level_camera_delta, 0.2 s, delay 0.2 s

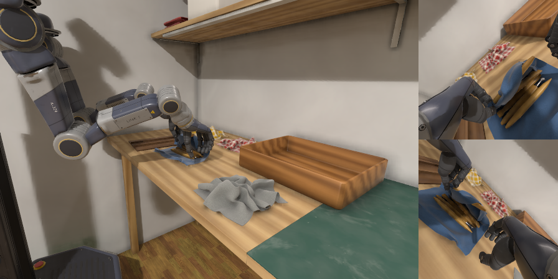R -45 255 762, 6 99 9, 59 -11 80, 34, tips 15 22 124, 21 71 125, 4 71 125, -12 71 122, -28 74 109. L -128 255 950, 10 99 5, -86 11 -49, 4, tips 16 -34 125, 19 -53 126, 5 -52 127, -12 -47 122, -28 -48 109. Base. Camera 1070, 0 27 96, 100 -1 0

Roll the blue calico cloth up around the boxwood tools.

R500500500500500500501t500499500i500500500m500500500r500499500l499500500 L510497507501497500496t501474490i500515494m500508496r500500500l500500500
